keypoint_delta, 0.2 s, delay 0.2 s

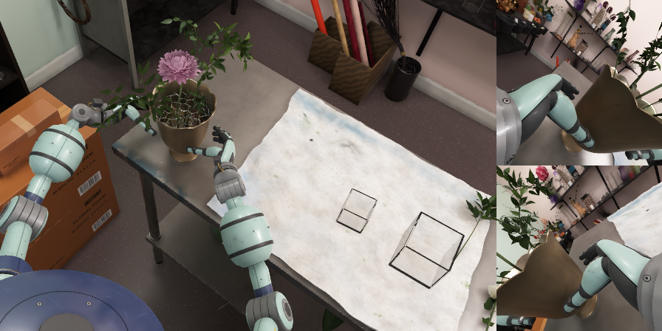R -30 1083 834, -74 30 61, 66 11 75, 94, tips 15 -9 124, 21 103 125, 4 97 125, -12 93 122. L -163 1083 904, 92 30 -25, -23 -10 -97, 94, tips 13 9 124, 20 -103 125, 4 -97 125, -12 -91 122. Camera 2093, 7 82 57, 100 -9 0

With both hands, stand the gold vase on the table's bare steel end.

R526494453498499497503500503t500496499i500503499m500508500r500513500 L446494495500499496501500504t501503499i501497499m500490500r500485500
